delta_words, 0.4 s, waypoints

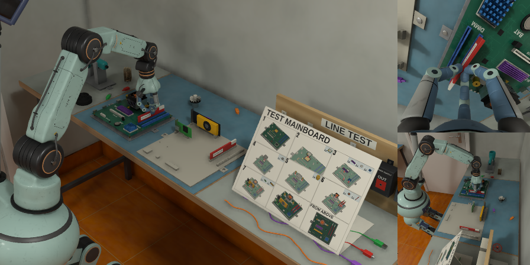R -196 1102 1880, 3 100 -3, -70 5 72, 0, tips 0 -10 145, 6 5 144, -4 5 145. Base. Camera 1148, 0 54 84, 100 0 0

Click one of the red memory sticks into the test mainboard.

R right 1 down 15 near 2 tipaway 0 open 45t500533475i465478461m535477459 B500500500
